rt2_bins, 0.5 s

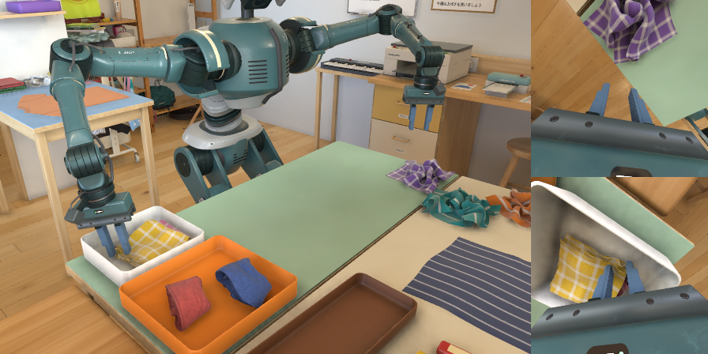R 247 -617 23, 12 11 -99, -71 -69 -17, 23. L 468 295 119, -1 0 -100, -77 -63 1, 35. Base. Camera 1028 -982 565, -62 66 -42, 73 69 -1

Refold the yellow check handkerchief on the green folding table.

0 130 129 129 128 128 128 215 128 128 128 128 128 128 175 128 128 128
